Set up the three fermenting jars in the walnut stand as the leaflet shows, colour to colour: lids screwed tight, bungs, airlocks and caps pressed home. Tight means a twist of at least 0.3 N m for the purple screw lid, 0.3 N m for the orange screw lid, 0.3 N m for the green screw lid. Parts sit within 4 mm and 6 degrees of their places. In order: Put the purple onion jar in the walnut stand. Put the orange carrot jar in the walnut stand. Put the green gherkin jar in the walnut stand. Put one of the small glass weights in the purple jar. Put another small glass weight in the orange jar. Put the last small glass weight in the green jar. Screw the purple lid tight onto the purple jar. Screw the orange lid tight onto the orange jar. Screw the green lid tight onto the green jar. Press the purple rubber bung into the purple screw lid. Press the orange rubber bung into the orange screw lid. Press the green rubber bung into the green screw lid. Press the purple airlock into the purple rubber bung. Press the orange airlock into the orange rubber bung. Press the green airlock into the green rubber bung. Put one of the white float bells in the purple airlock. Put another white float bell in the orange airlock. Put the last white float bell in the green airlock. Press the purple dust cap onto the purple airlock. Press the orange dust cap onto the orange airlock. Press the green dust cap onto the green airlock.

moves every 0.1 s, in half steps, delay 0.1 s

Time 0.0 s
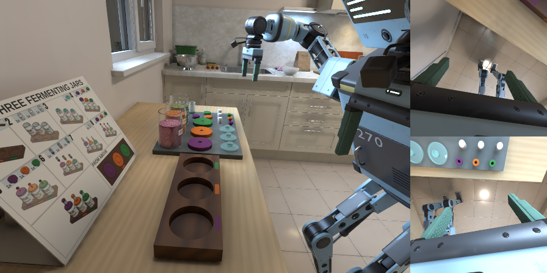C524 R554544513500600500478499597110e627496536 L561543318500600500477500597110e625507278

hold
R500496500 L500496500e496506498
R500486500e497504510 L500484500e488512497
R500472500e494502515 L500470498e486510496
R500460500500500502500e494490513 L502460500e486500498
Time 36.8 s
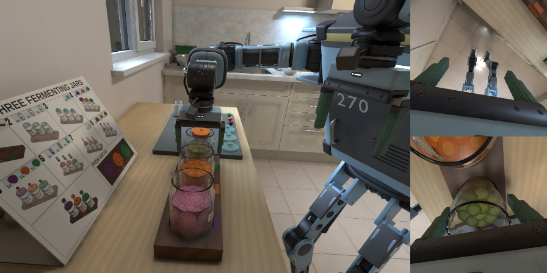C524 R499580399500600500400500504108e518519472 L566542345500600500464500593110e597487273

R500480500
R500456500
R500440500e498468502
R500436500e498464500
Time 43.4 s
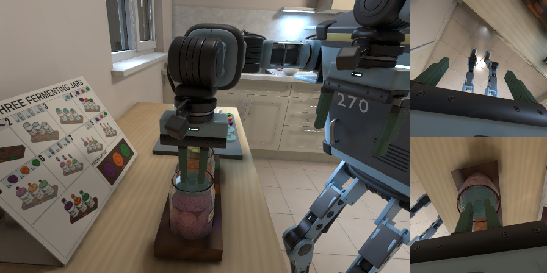C524 R496569342500600500400500504023e527513412 L566542345500600500464500593110e597487273

R500532500
R500516500
hold
hold
R500504500500500500513
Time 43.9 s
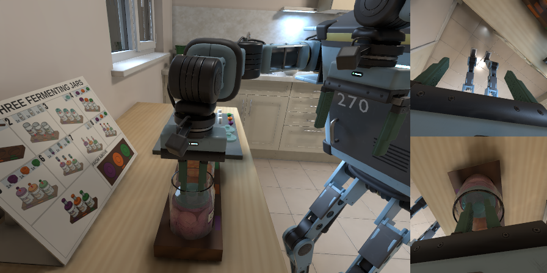C524 R496573342500600500400500504023e527515411 L567542345500600500464500593110e597487273

hold
R500504500
hold
R500488500
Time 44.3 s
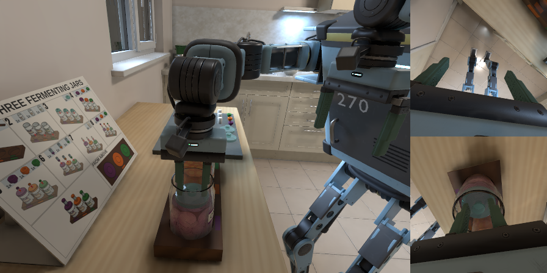C524 R496573342500600500400500504036e527515412 L566542345500600500464500593110e597487273

R500464500
R501446504
R503444510e492464515
R508450529
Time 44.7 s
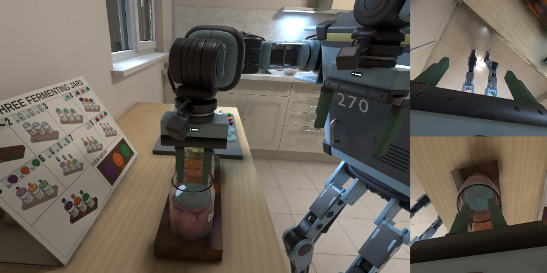C524 R496563342500600500400500504036e526510413 L566542345500600500464500593110e597487273

R515456556
R522468581
R526480600
R529490606
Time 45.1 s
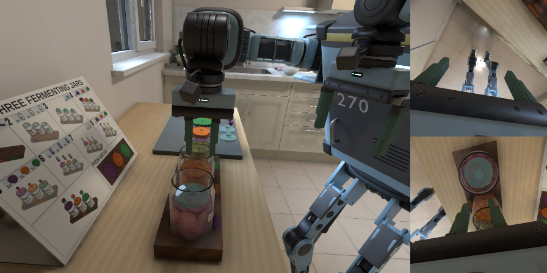C524 R501556359499600500400499504036e518507433 L566542345500600500464500593110e597487273

R531500607e482498613
R531506607
R529508606
R529512606
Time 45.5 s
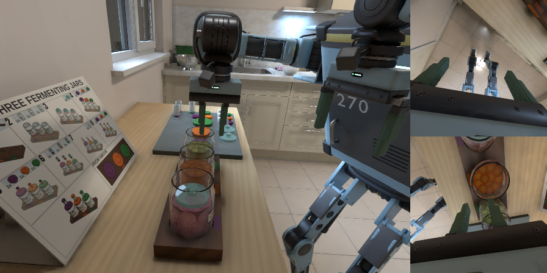C524 R507556382499600500400499504036e516507458 L566542345500600500464500593110e597487273

R531516607
R531520607e523508606
R529522604
R529526604
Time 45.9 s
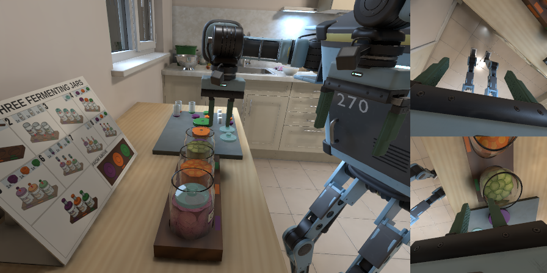C524 R514560405499600500400499504036e521509482 L566542345500600500464500593110e597487273

R529530604
R527532602
R528536598
R528540596
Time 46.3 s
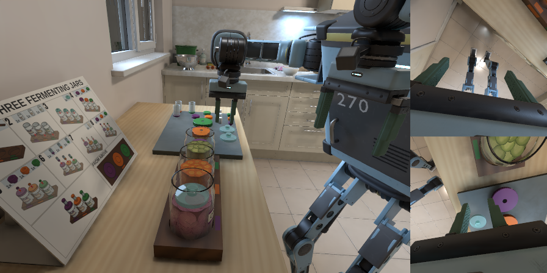C524 R520567428500600500400500504036e533513504 L566542345500600500464500593110e597487273

R526544596
R525548592
R523552586
R521550571
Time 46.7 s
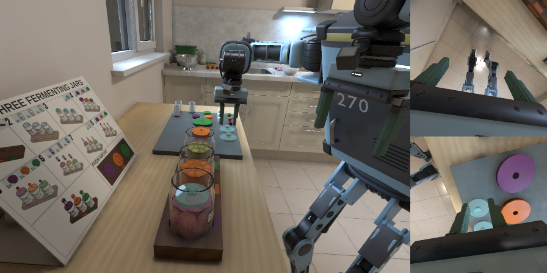C524 R526578448500600500400500504036e550515521 L566542345500600500464500593110e597487273

R515542554500500500500
R510526534
R504512513
R500502502
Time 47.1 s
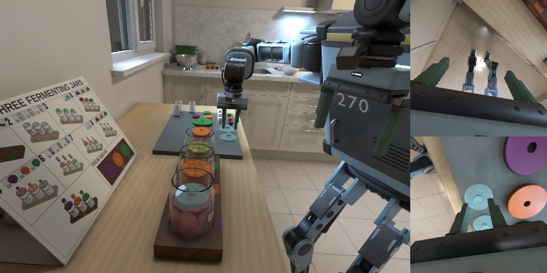C524 R529584456500600500400500504036e558514526 L566542345500600500464500593110e597487273

hold
hold
R500518500
R500536500
R500538500
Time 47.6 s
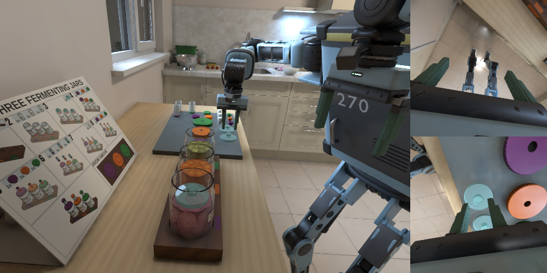C524 R528587456500600500400500504036e557515525 L566542345500600500464500593110e597487273

R500532500
R498518500
hold
R500500500
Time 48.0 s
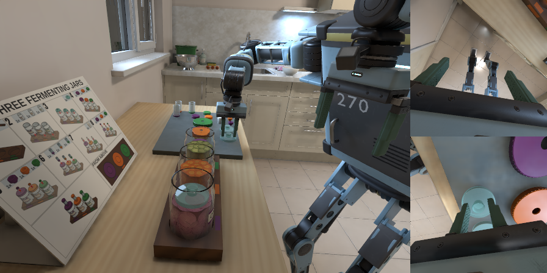C524 R528592456500600500400500504036e556516525 L566542345500600500464500593110e597487273

R500500500500500500464
hold
hold
hold
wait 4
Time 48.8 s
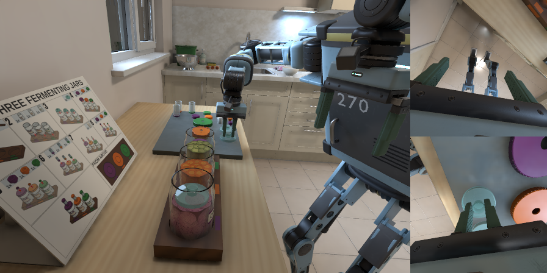C524 R528592456500600500400500504023e556516525 L566542345500600500464500593110e597487273

hold
hold
R499476496
R496452487
R490432468
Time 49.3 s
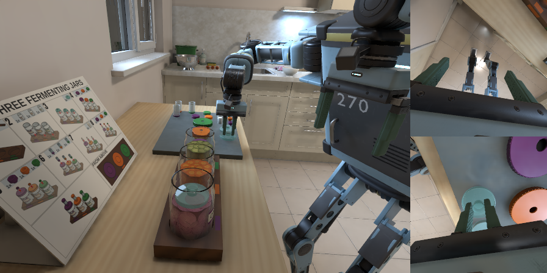C524 R528587455500600500400500504023e556515525 L566542345500600500464500593110e597487273

R482422449e453488470
R476422434
R471430426
R472438418
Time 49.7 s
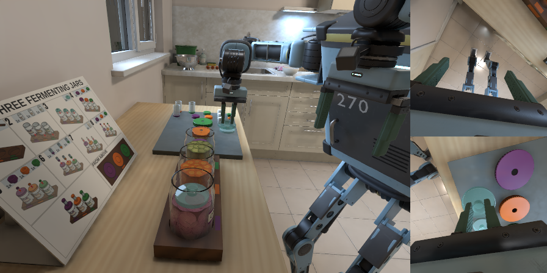C524 R522569439500600500400500504023e543513515 L566542345500600500464500593110e597487273

R469444413
R467452409
R466460405
R466468403
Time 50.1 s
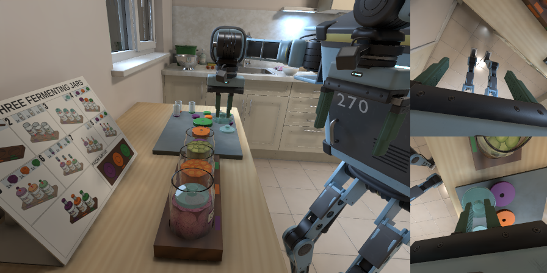C524 R516560421500600500400500504023e528510497 L566542345500600500464500593110e597487273

R464476401e452482401
R464482399e460484402
R464488399e468490403
R464496399e474494400
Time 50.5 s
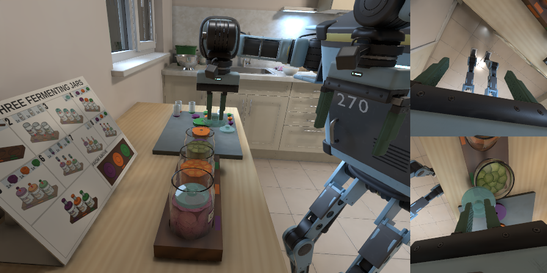C524 R508556399501600500400501504023e519507474 L566542345500600500464500593110e597487273

R462500398
R464504401
R467508407
R473512426
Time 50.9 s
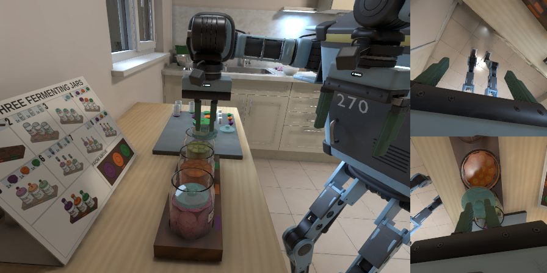C524 R500557377501600500400501504023e516507452 L566542345500600500464500593110e597487273

R480510449
R487506474
hold
hold
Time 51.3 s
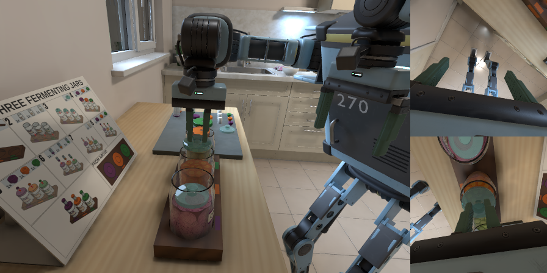C524 R497558370500600500400500504023e516508444 L566542345500600500464500593110e597487273

hold
R502522500
R502542500
R500552500498500500500e499522504
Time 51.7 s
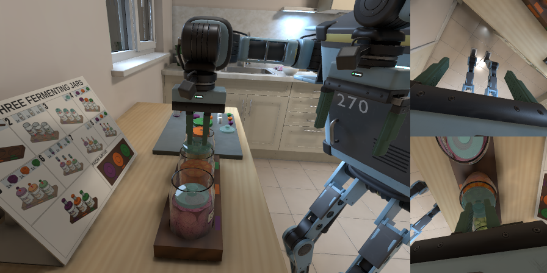C524 R498564370500600500400500504023e516511444 L566542345500600500464500593110e597487273

R500550500e499520504
R500542500e500518502
R500532500
R500516500
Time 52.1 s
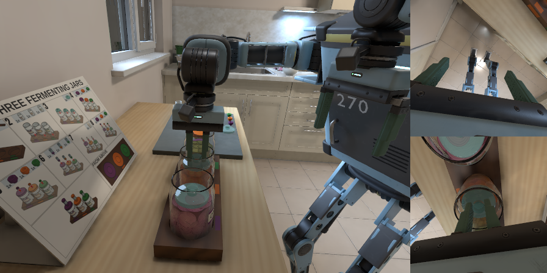C524 R497572370500600499400500504023e516515445 L566542345500600500464500593110e597488273

hold
hold
R500504500500500500513
hold
hold
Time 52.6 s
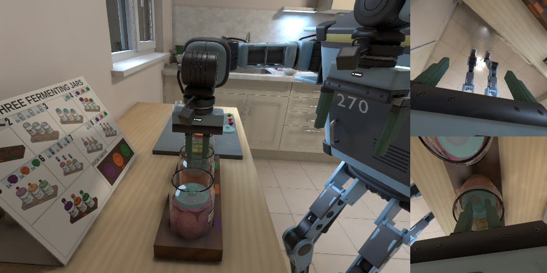C524 R498573370500600499400500504036e516515445 L566542345500600500464500593110e597488273

hold
R500496500
R500478500
R500458502
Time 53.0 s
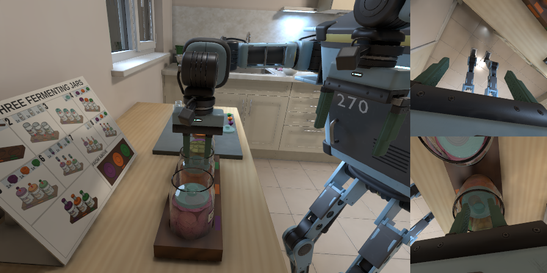C524 R498571370500600499400500504036e516514445 L566542345500600500464500593110e597488273

R501450504
R505456511502500500500
R508466531
R515476554
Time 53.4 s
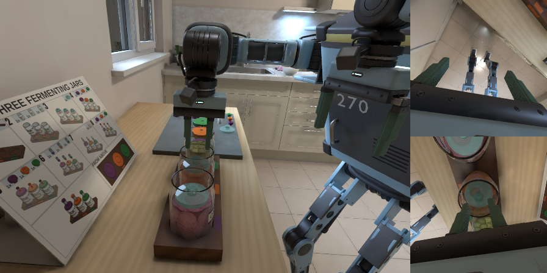C524 R499561373500600500400500504036e516510448 L566542345500600500464500593110e597487273

R522486579e502490583
R528494594e506494596
R530500601e513500602
R530508601e519506601
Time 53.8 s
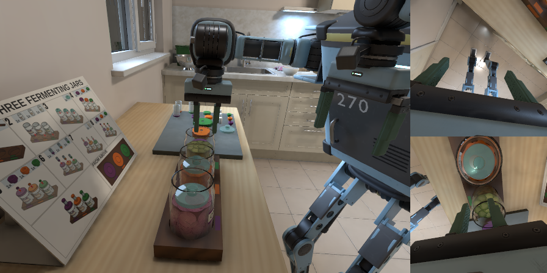C524 R504560393499600499400500504036e517509469 L566542345500600500464500593110e597487273

R530510599e526506598
R530514601e532508595
R530516601e540508596
R530518599e548508595
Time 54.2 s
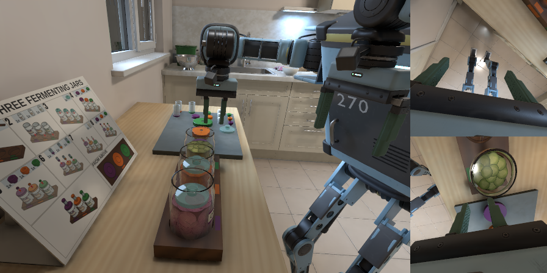C524 R511562415499600499400499504036e525510491 L566542345500600500464500593110e597487273

R528520598
R528522596
R530526597
R528526596
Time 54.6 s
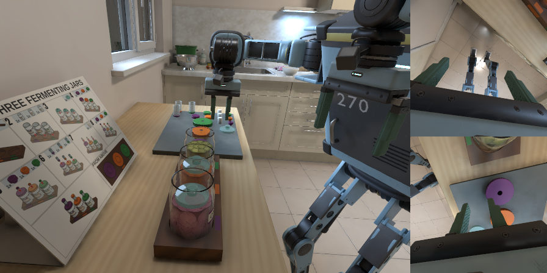C524 R517567436500600499400500504036e538512511 L566542345500600500464500593110e597487273

R526528594
R528530594
R528534594
R527536592
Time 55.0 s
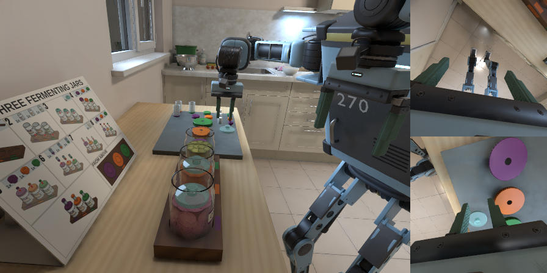C524 R524574458500600499400500504036e558512526 L566542345500600500464500593110e597487273

R525538586
R524540580
R518536563e562496522
R513528544
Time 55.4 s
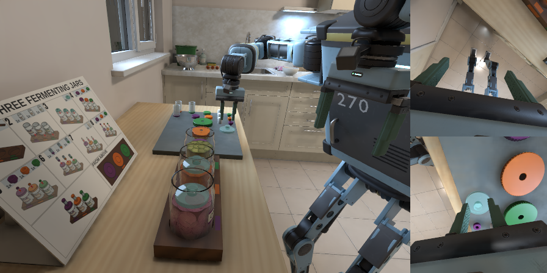C524 R529582475500600500400500504036e576510534 L567542345500600500464500593110e597487273

R505514523
hold
R500500500
hold
R500502500
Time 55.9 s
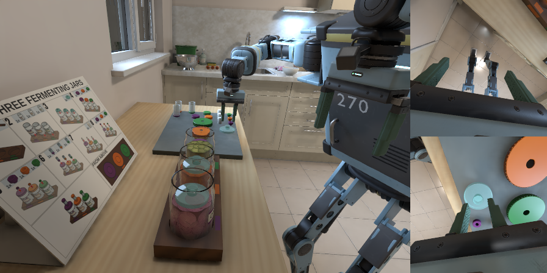C524 R530584478500600500400500504036e578510534 L566542345500600500464500593110e597487273

R500518500
R500534500
R500538500
R498532500
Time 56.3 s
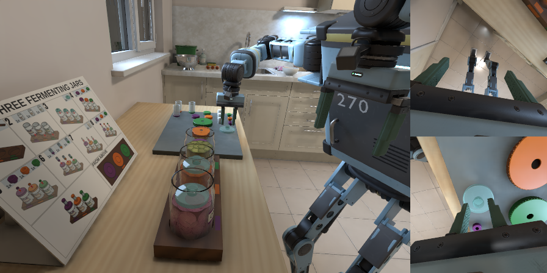C524 R530590478500600500400500504036e576511534 L566542345500600500464500593110e597487273

R500518498
hold
R500500500
R500500502500500500464
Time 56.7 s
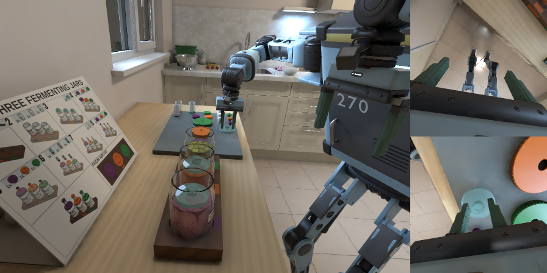C524 R530592478500600500400500504036e575511533 L566542345500600500464500593110e597487273

hold
R500500500
hold
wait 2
R499478496
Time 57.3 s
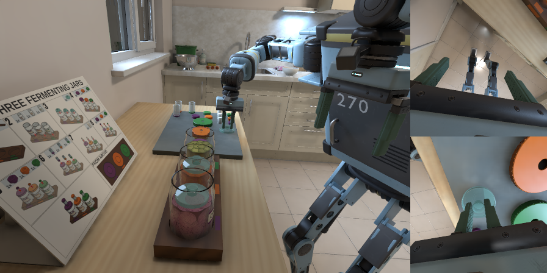C524 R530592478500600500400500504023e575511533 L566542345500600500464500593110e597487273

R495456489
R488442470
R480436449
R474438434
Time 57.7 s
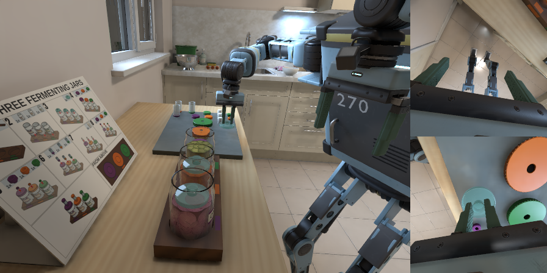C524 R528582473500600500400500504023e572511532 L567542345500600500464500593110e597487273

R471444426
R470450420
R468456415
R468462415e413494441
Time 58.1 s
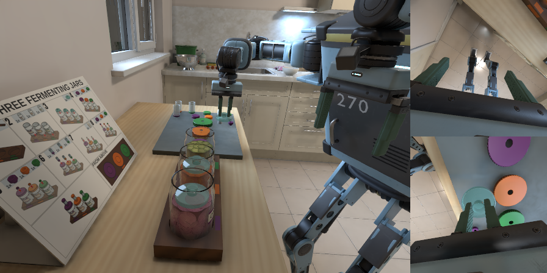C524 R521570456500600500400500504023e553513523 L566542345500600500464500593110e597487273

R466464415
R465466413
R467470411
R465472411
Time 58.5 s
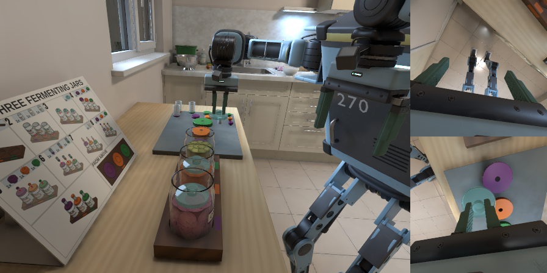C524 R514563437500600500400500504023e536511507 L566542345500600500464500593110e597487273

R465476411
R465480409
R465486409e453488411
R467492411e461488412
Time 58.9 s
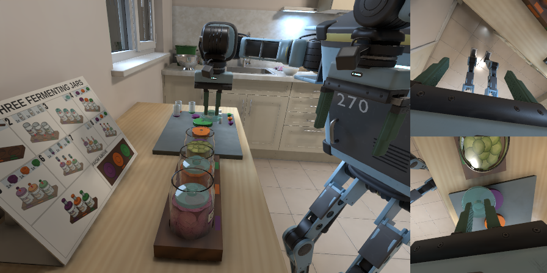C524 R506558417500600500400501504023e523509488 L566542345500600500464500593110e597487273

R468496417e470494422
R474502434
R483506456
R491504477
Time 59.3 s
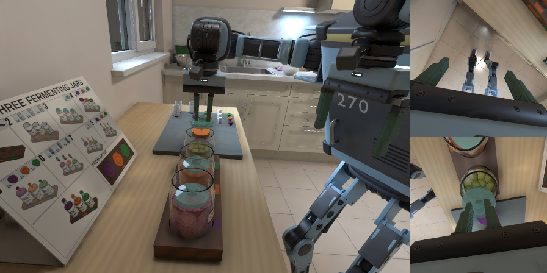C524 R500558400500600500400500504023e518509474 L566542345500600500464500593110e597487273

hold
hold
hold
R502518502
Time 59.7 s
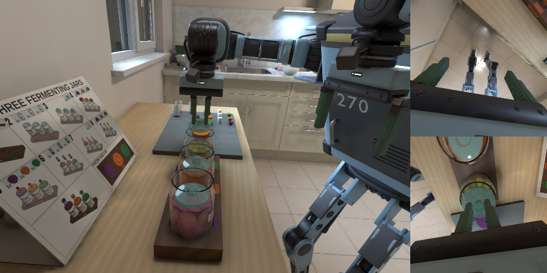C524 R499558399500600500400500504023e518509473 L566542345500600500464500593110e597487273

R504540502
R504552502
R502552502
R500544500
